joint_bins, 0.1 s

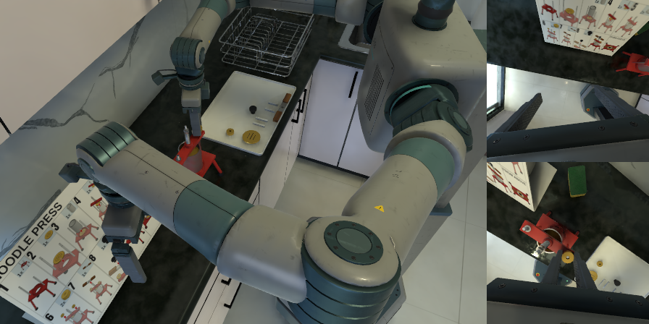R joints 86 22 -90 102 -94 89 -106, 579 -47 1076, 0 0 -100, 9 -100 0, 28. L joints 124 55 -122 96 -72 86 -145, 599 413 1230, 0 0 -100, 0 -100 0, 128. Torso joints 855. Camera 397 749 1891, 3 -64 -77, -100 -6 0

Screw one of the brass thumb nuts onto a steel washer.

130 128 127 128 129 127 172 36 128 128 128 128 128 129 128 255 126
